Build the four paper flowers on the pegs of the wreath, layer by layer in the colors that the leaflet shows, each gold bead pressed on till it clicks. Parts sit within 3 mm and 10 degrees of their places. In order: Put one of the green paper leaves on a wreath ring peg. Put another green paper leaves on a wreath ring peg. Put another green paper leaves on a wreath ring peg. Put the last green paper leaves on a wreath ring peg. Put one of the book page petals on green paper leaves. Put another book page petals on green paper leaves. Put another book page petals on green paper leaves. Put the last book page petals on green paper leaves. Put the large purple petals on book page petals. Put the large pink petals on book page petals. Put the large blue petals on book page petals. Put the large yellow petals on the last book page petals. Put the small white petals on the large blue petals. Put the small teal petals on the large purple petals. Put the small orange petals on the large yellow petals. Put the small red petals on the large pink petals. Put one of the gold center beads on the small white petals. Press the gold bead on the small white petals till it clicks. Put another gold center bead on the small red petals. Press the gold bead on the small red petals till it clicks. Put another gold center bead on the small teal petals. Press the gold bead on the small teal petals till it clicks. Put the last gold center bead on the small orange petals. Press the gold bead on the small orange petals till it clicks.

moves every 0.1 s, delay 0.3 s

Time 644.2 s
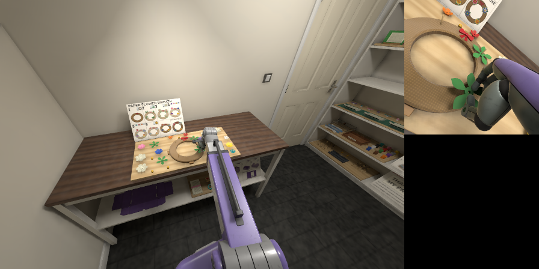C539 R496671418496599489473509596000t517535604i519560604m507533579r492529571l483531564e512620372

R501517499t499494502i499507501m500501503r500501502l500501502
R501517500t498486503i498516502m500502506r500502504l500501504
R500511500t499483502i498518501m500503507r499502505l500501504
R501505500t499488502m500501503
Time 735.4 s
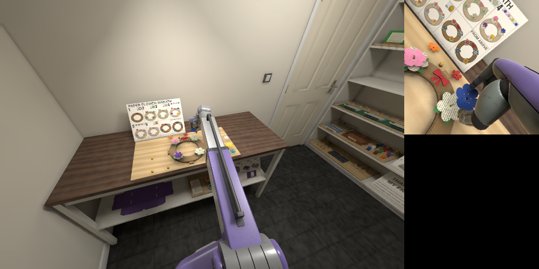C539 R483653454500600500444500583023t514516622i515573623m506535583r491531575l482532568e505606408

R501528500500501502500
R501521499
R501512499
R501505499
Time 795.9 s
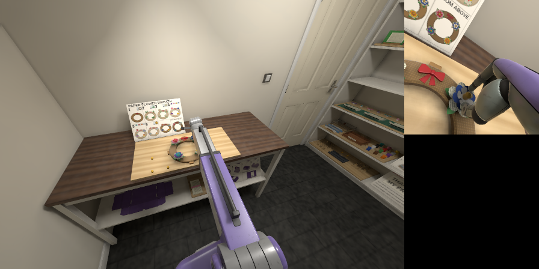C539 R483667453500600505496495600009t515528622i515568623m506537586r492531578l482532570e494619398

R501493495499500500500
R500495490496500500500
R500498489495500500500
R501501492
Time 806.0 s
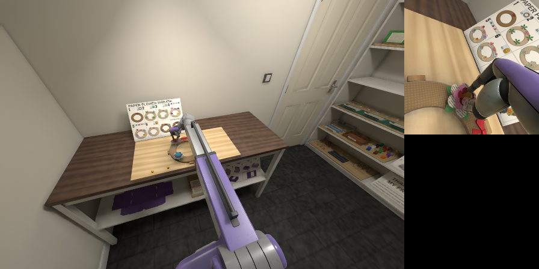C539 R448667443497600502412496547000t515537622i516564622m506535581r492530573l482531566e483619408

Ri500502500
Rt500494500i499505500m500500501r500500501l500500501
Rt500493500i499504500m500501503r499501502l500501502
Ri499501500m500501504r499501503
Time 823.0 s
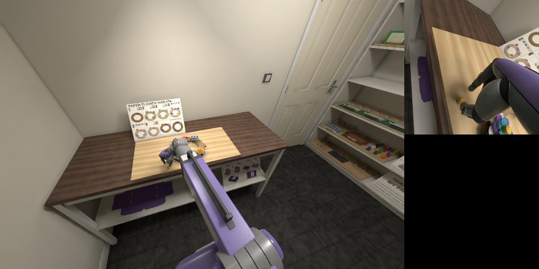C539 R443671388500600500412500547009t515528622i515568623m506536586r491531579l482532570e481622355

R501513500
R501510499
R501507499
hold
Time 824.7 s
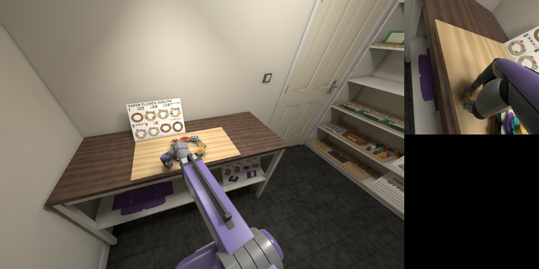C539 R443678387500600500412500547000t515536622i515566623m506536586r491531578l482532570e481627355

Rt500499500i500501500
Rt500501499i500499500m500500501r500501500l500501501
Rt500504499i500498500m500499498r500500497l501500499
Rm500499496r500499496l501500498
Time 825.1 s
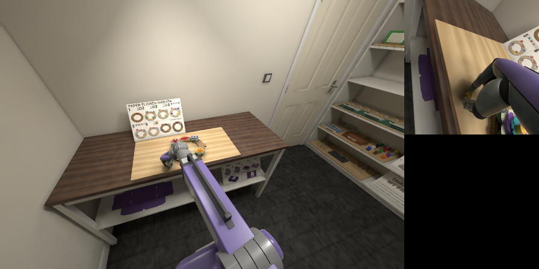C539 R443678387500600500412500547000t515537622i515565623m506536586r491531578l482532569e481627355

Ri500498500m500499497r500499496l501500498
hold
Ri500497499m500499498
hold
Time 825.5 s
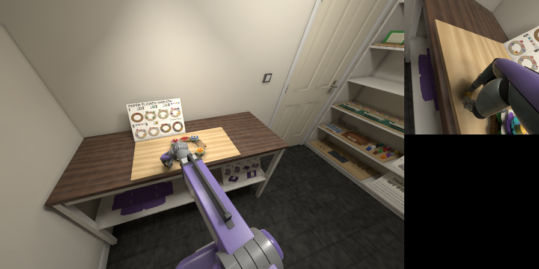C539 R443678387500600500412500547000t515538622i515565623m506535583r492530575l482532567e481627355

hold
hold
R501493500
R502486501
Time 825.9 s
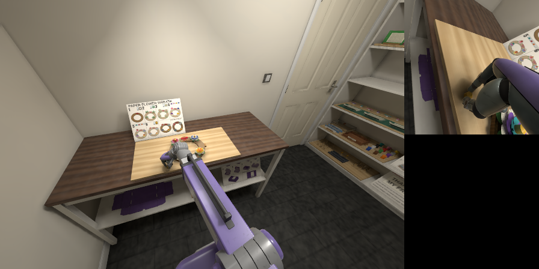C539 R443678387500600500412500547000t515538622i515564622m506535582r492530574l482532566e481628355

R508477505500501500500
R517472509
R529471516500503500500
R539475522500504500500
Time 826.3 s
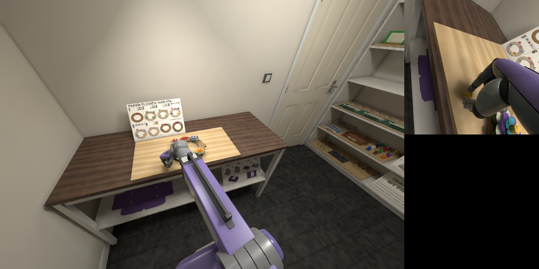C539 R444673388500600500412500547000t515538622i515564622m506535582r492530574l482532566e482624356

R545480525499504500500
R546483526499504500500
R547489527500505499500
R549494527501505499500
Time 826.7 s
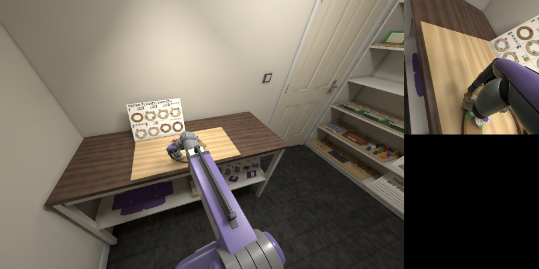C539 R458663396499600500414500551000t515538622i515564622m506535582r492530574l482532566e493615362

R548498527500505499500
R548498527500505499500
R543498524500504500500
R537498520500503500500
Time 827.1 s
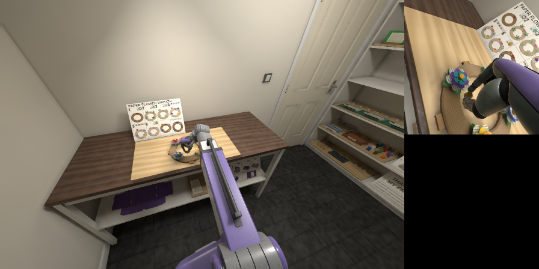C539 R477660407500600500418500557000t515538622i515564622m506535582r492530574l482532566e507613370

R528498515500503499500
R518499510
R509499505
hold
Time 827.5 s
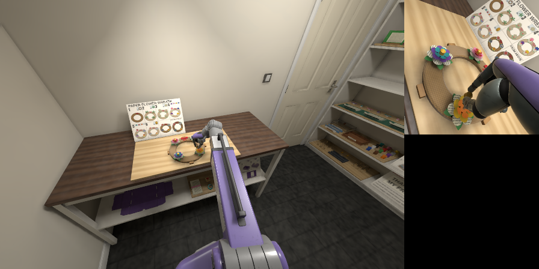C539 R492659416500600499421500561000t515538622i515564622m506535582r492530574l482532566e519612377

hold
hold
R499508499500500498500
R499516498499500496500
R499516498
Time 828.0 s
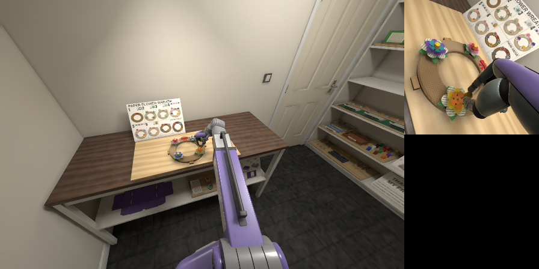C539 R495659417500600500421500561000t515538622i515564622m506535582r492530574l482532566e521612378

R500509499
R501505500
R501504500
R500504499
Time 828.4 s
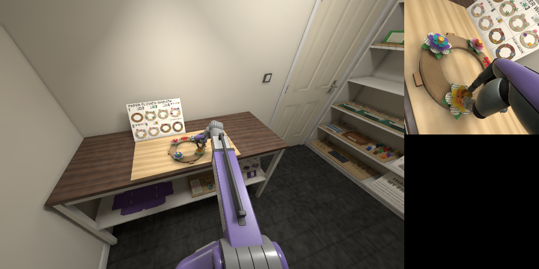C539 R494664417504600498421504561000t515538622i515564622m506535581r492530574l482532566e519616378

R500503499
hold
R501500500
hold
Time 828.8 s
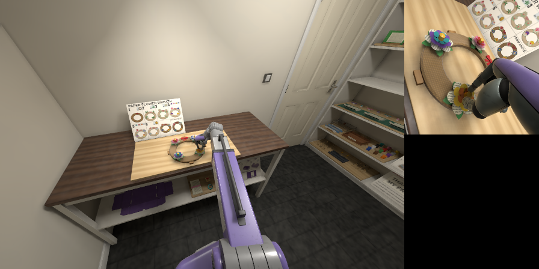C539 R494667417504600498421504561000t515538622i515564622m506535581r492530574l482532566e519617378

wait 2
Rt500502499i500499500r500500499
Rt499500500i500501500r500500501
Rt500499500r499500500
Rr500500499
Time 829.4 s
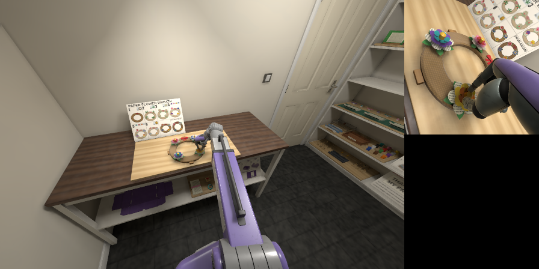C539 R494667417504600499421504561000t515538622i515564622m506535581r492530574l482532566e519617379

Rt500498500i500501500r500500499
Ri500502500
Rt500498500
Rt500495500i499504500m500501502r500500501l500500502
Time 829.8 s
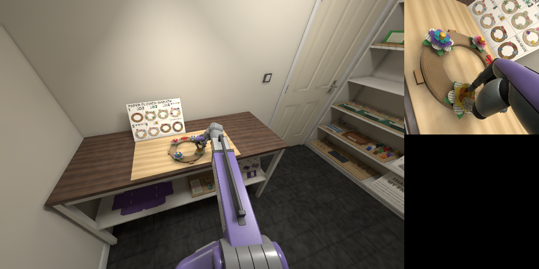C539 R494667417504600499421504561000t515537622i516565622m506534581r492531575l482532566e519617379

Rt500492500i499504501m500501503r500500502
Rm500501503r500501503l500500503
Rm500501503l500501502
Ri500499500l500501502
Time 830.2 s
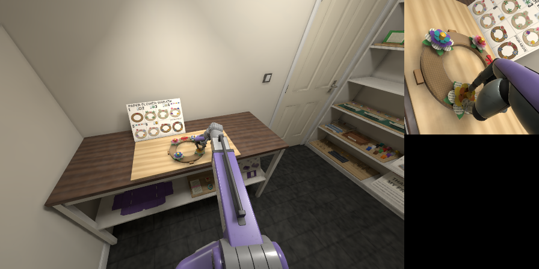C539 R494667417504600499421504561005t515532622i515569622m506535583r492531576l482532567e519617379

R500497499i500498500m500501502l500501502
R500493499i500498500
R501491499i500498500
R502490499
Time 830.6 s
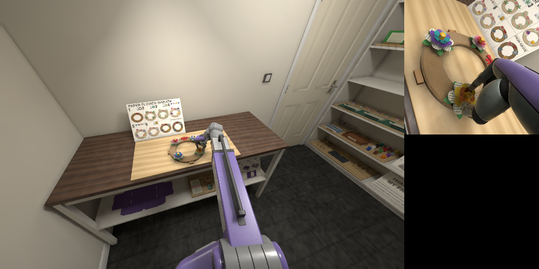C539 R494667417504600499421504561010t515528622i515570623m506536586r492532578l482532570e519617378

R505493497500500501500
R508496494501500503500
R509499493502500504500
R507501495
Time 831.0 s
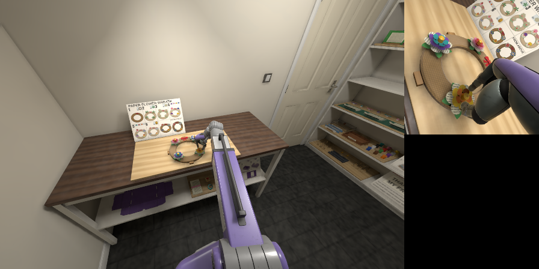C539 R495663416503600499421504561009t515528622i515568623m506536586r492532578l482533570e520615378

R504504498
R502506499
R501507499
R501507499
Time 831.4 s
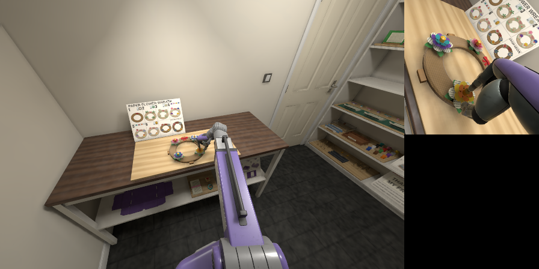C539 R501661416500600501421500561009t515528622i515568623m506536586r492532578l482533570e526613377

R501509499
R501511500
R501511500i500498500
hold
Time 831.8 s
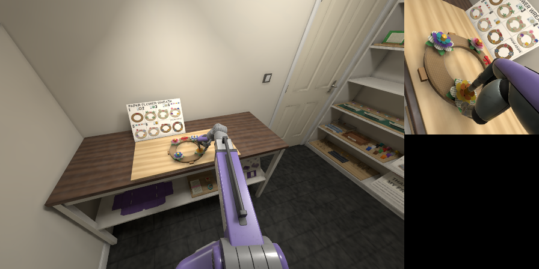C539 R501662416499600501421498561010t515528622i515569623m506537586r492532578l482533570e527614377

hold
R501505500t500496500i500501500
R501497500t501493500i501505500
R502484501t501490500i501510499
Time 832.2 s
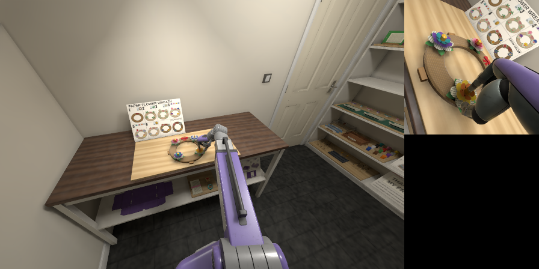C539 R501662417498600502421497561010t515528622i515569623m506537586r492532578l482533570e527615377

R505470502t500489500i501515499
R512460504t500489500i500513499
R519456506t500488500i500511499
R522459507t500488500i500509499
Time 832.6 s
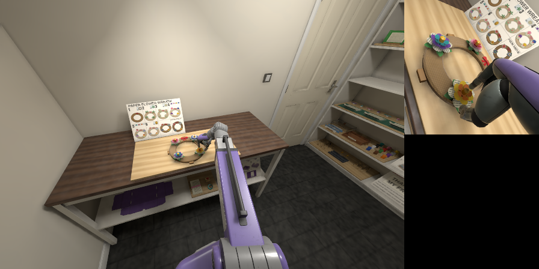C538 R498656415500600501421499561024t515518622i516578623m506537586r492532578l482533570e524609376

R520466506t500488500i500509498
R515475505t500489500i500510498
R510483503t500489500i500510497
R505492501t500489500i500509497
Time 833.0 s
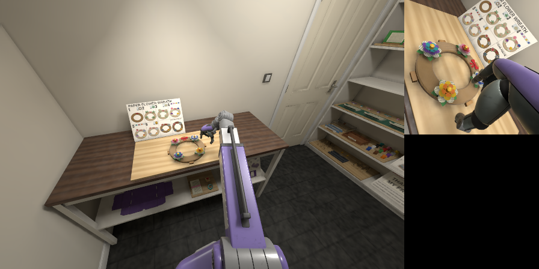C539 R506643417500600501421500561045t515504622i516591622m506537586r492532578l482533570e530599379

hold
hold
Rt500499500
hold
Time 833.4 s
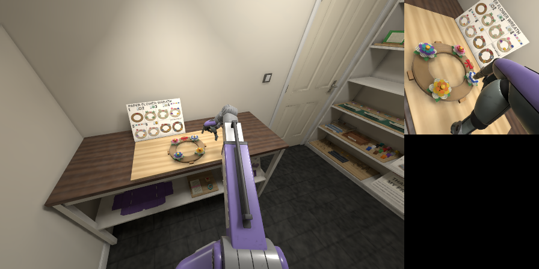C539 R509639418500600500421500561064t515491622i515602619m506537586r492532578l482533570e532595380

hold
hold
hold
hold
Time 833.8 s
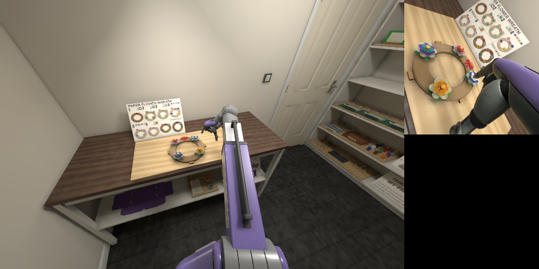C539 R509639418500600500421500561065t515490622i515603619m506537586r492532578l482533570e532595380

hold
hold
hold
hold
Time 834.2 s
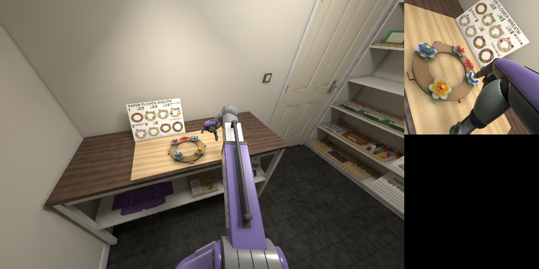C539 R509639418500600500421500561065t515490622i515603619m506537586r492532578l482533570e532595380

done
